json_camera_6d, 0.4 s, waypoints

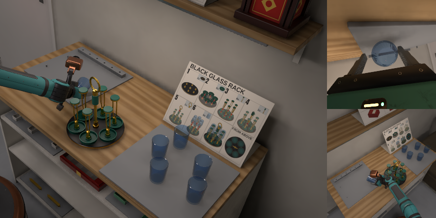R -399 -87 1661, 19 -5 98, -95 -27 17, 88. Base. Camera 1064, 11 -77 -63
{"arm": {"position": [-0.399, -0.087, 1.661], "rotation": [-0.261, 0.960, 0.100, -0.946, -0.275, 0.173], "gripper": 0.088}, "base": [0.000, 0.000, 0.000]}

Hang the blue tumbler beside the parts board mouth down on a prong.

{"arm": {"position": [-0.409, -0.089, 1.662], "rotation": [-0.260, 0.961, 0.099, -0.946, -0.274, 0.173], "gripper": 0.042}, "base": [0.000, 0.000, 0.000]}
